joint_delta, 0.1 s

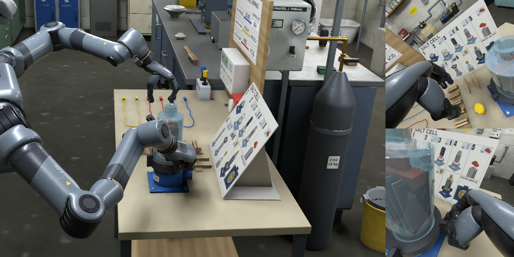R joints 31 53 -36 120 38 -65 77, 597 -110 954, 7 46 -89, 99 -14 0, 0, tips 24 44 81, 24 49 125, 6 44 75, -13 40 66. L joints 87 68 -70 116 70 -74 66, 604 109 1101, 0 1 -100, -100 10 1, 50, tips 17 -13 124, 27 -80 125, 6 -80 124, -13 -40 67. Torso joints 630. Camera 24 -1535 1744, 36 84 -39, 93 -37 6

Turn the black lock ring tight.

R490504503512492496510500t500500500i500496498m500500500r500500500 L500500500501500499501499t500500500i500499500m500499500r500500500
